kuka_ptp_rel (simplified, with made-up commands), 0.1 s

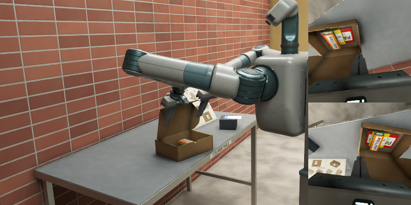R joints 100 28 -107 116 63 -75 94, 642 -91 200, 49 0 -87, 0 100 0, 2. L joints 108 34 -117 119 63 -67 93, 642 154 200, 49 1 -87, -1 100 0, 2. Torso joints 733. Base. Camera -590 1128 624, 79 -58 -20, -60 -80 -6

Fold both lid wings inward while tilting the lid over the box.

R: PTP_REL {A1 -1.78, A2 -0.62, A3 -1.91, A4 2.87, A5 -7.39, A6 -3.03, A7 4.57}
R: GRIP(0.0)
L: PTP_REL {A1 -2.14, A2 -0.30, A3 -1.32, A4 2.94, A5 -7.81, A6 -3.31, A7 4.92}
L: GRIP(0.0)
SET_torso({t1 1.2})
